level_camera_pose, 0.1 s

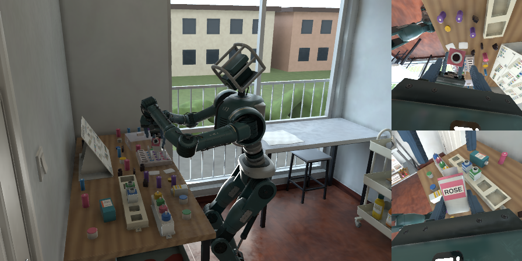R -199 636 1628, -9 57 -82, -99 0 11, 45. L -208 560 1578, 5 90 42, -99 0 11, 66. Base. Camera 853, 0 32 95, 100 -1 0
R450659657491557418401500511045 L448640645505590542401500511066 B500500500

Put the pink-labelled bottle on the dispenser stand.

R450659657491557418401500511030
